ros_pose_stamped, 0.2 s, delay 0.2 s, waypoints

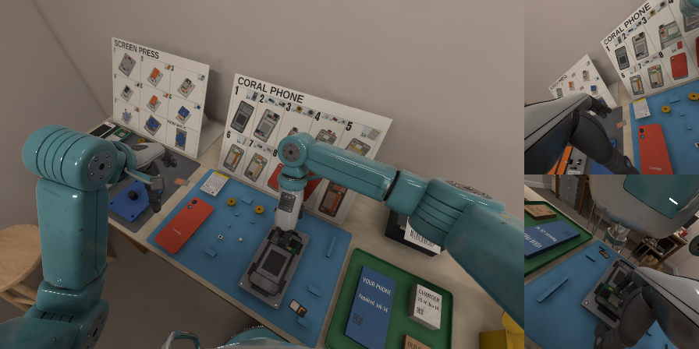R 390 -82 36, 5 -22 -97, -87 47 -15, 39, tips 15 10 115, 15 84 116, 6 44 74. L 426 212 187, 0 0 -100, -100 0 0, 96, tips 15 12 123, 21 -106 124, 4 -106 125. Base. Head 0 52. Camera 132 0 588, 62 0 -78, 0 -100 0
right_pose: {position: {x: 0.3897, y: -0.0825, z: 0.0361}, orientation: {x: 0.503, y: -0.857, z: 0.110, w: 0.033}}
right_gripper: {position: 0.0394}
right_thumb: {thumb_x: 0.0152, thumb_y: 0.0095, thumb_z: 0.1152}
right_index: {index_x: 0.0151, index_y: 0.0843, index_z: 0.1161}
right_middle: {middle_x: 0.0062, middle_y: 0.0435, middle_z: 0.0739}
left_pose: {position: {x: 0.4258, y: 0.2117, z: 0.1874}, orientation: {x: -0.707, y: 0.707, z: 0.000, w: 0.000}}
left_gripper: {position: 0.0960}
left_thumb: {thumb_x: 0.0151, thumb_y: 0.0120, thumb_z: 0.1231}
left_index: {index_x: 0.0212, index_y: -0.1057, index_z: 0.1242}
left_middle: {middle_x: 0.0041, middle_y: -0.1062, middle_z: 0.1253}
base: {forward: 0.0000, left: 0.0000, turn_left: 0.000}
head: {pan: -0.001, tilt: 0.900}

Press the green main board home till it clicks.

right_pose: {position: {x: 0.3895, y: -0.0848, z: 0.0211}, orientation: {x: 0.503, y: -0.857, z: 0.110, w: 0.033}}
right_gripper: {position: 0.0384}
right_thumb: {thumb_x: 0.0152, thumb_y: 0.0094, thumb_z: 0.1147}
right_index: {index_x: 0.0150, index_y: 0.0843, index_z: 0.1161}
right_middle: {middle_x: 0.0063, middle_y: 0.0435, middle_z: 0.0740}
base: {forward: -0.0005, left: -0.0005, turn_left: 0.000}
head: {pan: 0.002, tilt: 0.898}
